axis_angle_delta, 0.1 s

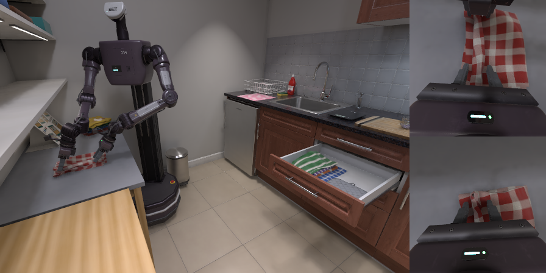R 587 -192 815, 25 -36 -90, -81 -58 0, 42. L 484 -61 815, 38 -53 -75, -81 -58 0, 42. Base. Camera 1386 693 1356, -91 -12 -39, -13 99 -2

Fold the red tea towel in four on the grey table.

right position: 0.5 0.3 0.0; rotation: -0.11 -0.28 0.95 0.1; gripper: 4.2
left position: 0.4 0.2 0.0; rotation: -0.48 -0.68 0.56 0.1; gripper: 4.2
base: 0.0 0.0 0.0
